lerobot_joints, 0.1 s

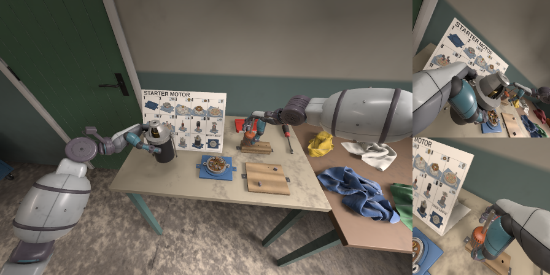R joints 120 50 -114 101 72 -31 53, 783 -155 105, -7 29 -95, 97 24 0, 76, tips 21 10 153, 33 106 155, 9 107 154. L joints 25 34 10 117 85 -60 40, 628 234 179, 2 -95 -30, -100 -5 8, 77, tips 13 -11 153, 32 -106 155, 8 -110 155. Torso joints 466. Base. Camera 208 8 610, 72 7 -69, 9 -100 0
{"right_j1.pos": 120.0, "right_j2.pos": 50.4, "right_j3.pos": -114.3, "right_j4.pos": 100.6, "right_j5.pos": 72.3, "right_j6.pos": -31.2, "right_j7.pos": 53.2, "right_grip.pos": 64, "right_thumb_x.pos": 21.4, "right_thumb_y.pos": 9.7, "right_thumb_z.pos": 153.3, "right_index_x.pos": 33.4, "right_index_y.pos": 106.3, "right_index_z.pos": 154.9, "right_middle_x.pos": 8.6, "right_middle_y.pos": 106.8, "right_middle_z.pos": 154.2, "left_j1.pos": 24.8, "left_j2.pos": 33.8, "left_j3.pos": 9.7, "left_j4.pos": 117.2, "left_j5.pos": 85.3, "left_j6.pos": -59.7, "left_j7.pos": 40.5, "left_grip.pos": 64, "left_thumb_x.pos": 12.6, "left_thumb_y.pos": -10.9, "left_thumb_z.pos": 152.8, "left_index_x.pos": 32.2, "left_index_y.pos": -106.4, "left_index_z.pos": 154.7, "left_middle_x.pos": 7.9, "left_middle_y.pos": -109.5, "left_middle_z.pos": 155.1, "t1.pos": 465.6, "forward.pos": 0.0, "left.pos": 0.0, "turn_left.pos": 0.0}

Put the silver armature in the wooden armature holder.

{"right_j1.pos": 122.2, "right_j2.pos": 51.1, "right_j3.pos": -113.9, "right_j4.pos": 101.8, "right_j5.pos": 74.5, "right_j6.pos": -32.9, "right_j7.pos": 52.2, "right_grip.pos": 64, "right_thumb_x.pos": 21.5, "right_thumb_y.pos": 9.8, "right_thumb_z.pos": 153.4, "right_index_x.pos": 33.1, "right_index_y.pos": 107.4, "right_index_z.pos": 154.9, "right_middle_x.pos": 8.6, "right_middle_y.pos": 106.5, "right_middle_z.pos": 154.2, "left_j1.pos": 24.7, "left_j2.pos": 34.1, "left_j3.pos": 9.9, "left_j4.pos": 117.7, "left_j5.pos": 85.3, "left_j6.pos": -59.8, "left_j7.pos": 40.9, "left_grip.pos": 52, "left_thumb_x.pos": 24.6, "left_thumb_y.pos": -56.9, "left_thumb_z.pos": 144.4, "left_index_x.pos": 31.5, "left_index_y.pos": -82.4, "left_index_z.pos": 152.6, "left_middle_x.pos": 8.1, "left_middle_y.pos": -83.5, "left_middle_z.pos": 150.2, "t1.pos": 466.0, "forward.pos": 0.2, "left.pos": 0.0, "turn_left.pos": 0.0}
